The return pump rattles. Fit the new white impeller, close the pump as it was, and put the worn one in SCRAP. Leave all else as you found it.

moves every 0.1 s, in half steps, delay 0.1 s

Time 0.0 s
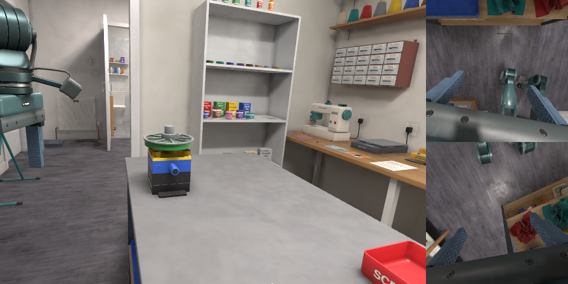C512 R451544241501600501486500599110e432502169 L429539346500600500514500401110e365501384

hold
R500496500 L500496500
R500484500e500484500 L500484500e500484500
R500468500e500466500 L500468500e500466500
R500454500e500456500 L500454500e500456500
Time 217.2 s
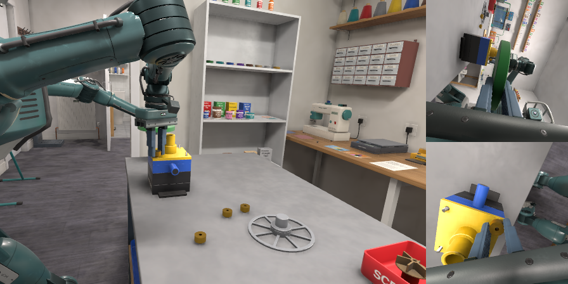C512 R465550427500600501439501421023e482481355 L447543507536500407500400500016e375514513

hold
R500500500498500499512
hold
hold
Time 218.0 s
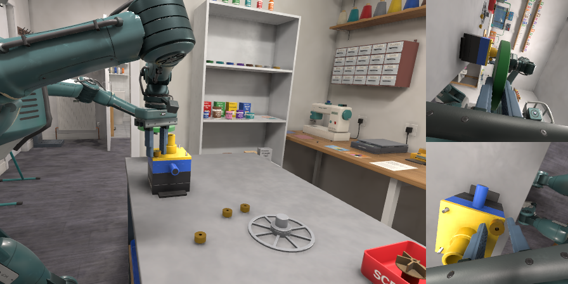C512 R465550427501600500443501418035e482481355 L447543507536500407500400500016e375514513

R500500500502386501500
R500500500502384501500
R500500500500384500500
R500500500500384500500e503510500
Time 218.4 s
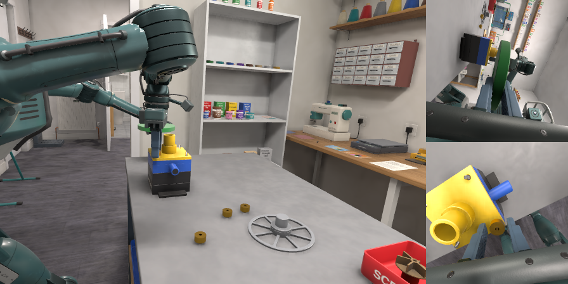C512 R465550427500600500520500402035e484486355 L447543507536500407500400500016e375514513

R500500500499386502500
R500500500500386500500
R499500502502384501500
R500500500499384502500
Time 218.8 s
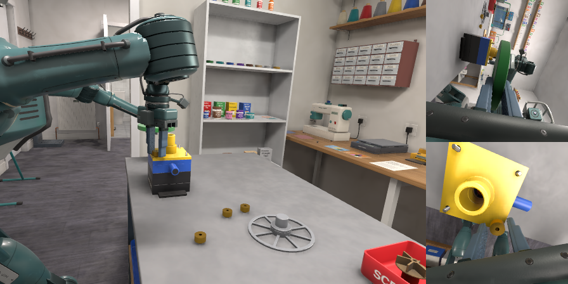C512 R465550427501600500592500460035e485490355 L447543507536500407500400500016e375514513

R500500500500384500500
R500500500502384501500e502510501
R500500500500384503500
R500500500499384502500
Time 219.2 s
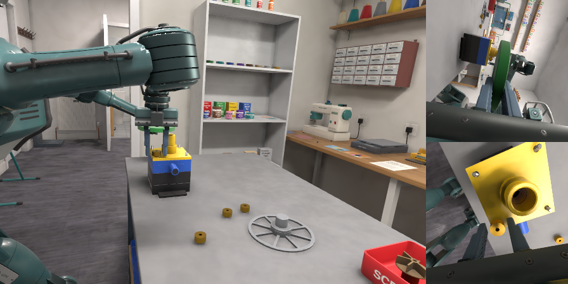C512 R465550427500600500590500544035e486492355 L447543507536500407500400500016e375514513

R500502500500386500500
R500500500500386500500
R500500500502384501500e501506498
R500500500502384501500
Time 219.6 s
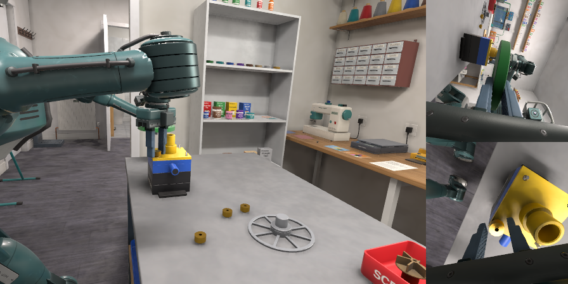C512 R465550427500600500537500593035e486495355 L447543507536500407500400500016e375514513

R500500500500384500500
R500500500499384502500
R500500500499384502500
R500500500500410500465
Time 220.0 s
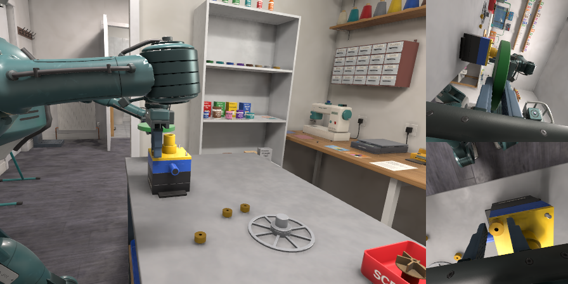C512 R465550427500600500444500583035e486497355 L447543507536500407500400500016e375514513

R500500500500456500500
R500500500500488500500
hold
hold
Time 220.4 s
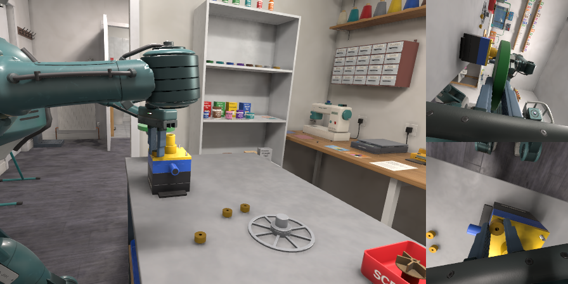C512 R465550427500600500422500562023e486498355 L447543507536500407500400500016e375514513

hold
R499500502500528500500
R499500502500576500500e500488497
R499500502501608498500
R499500502501620498500
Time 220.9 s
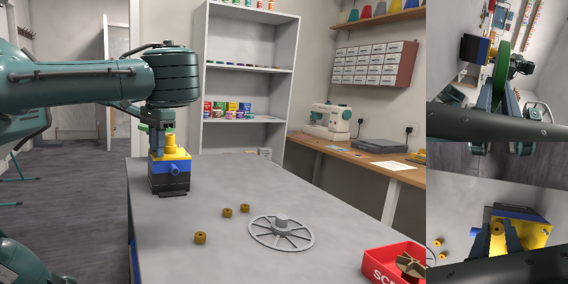C512 R465550427500600500440500580023e486497355 L447543507536500407500400500016e375514513

R499500502500622497500
R499500502498622499500
R499500502498622499500
R499500502498622499500e497482500
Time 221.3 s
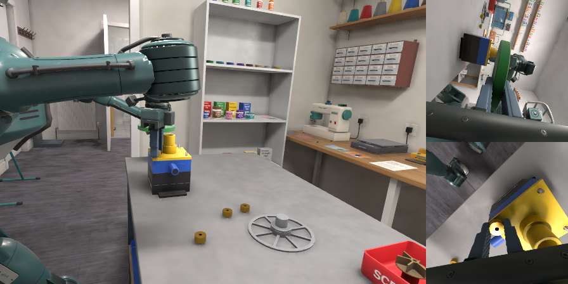C512 R465550427500600500535500594023e486495355 L447543507536500407500400500016e375514513

R499500502498622499500
R499500502498620499500
R499500502498620499500
R499500502501622498500
